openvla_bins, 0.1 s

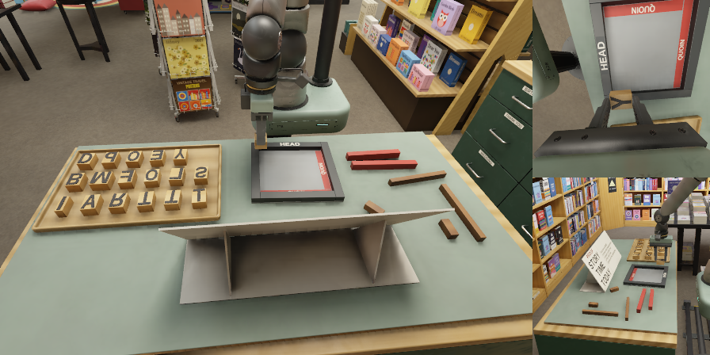R -14 -106 702, -2 72 70, 5 70 -72, 39. Camera 498, 2 -72 -70

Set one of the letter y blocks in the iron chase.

130 129 129 128 128 128 69
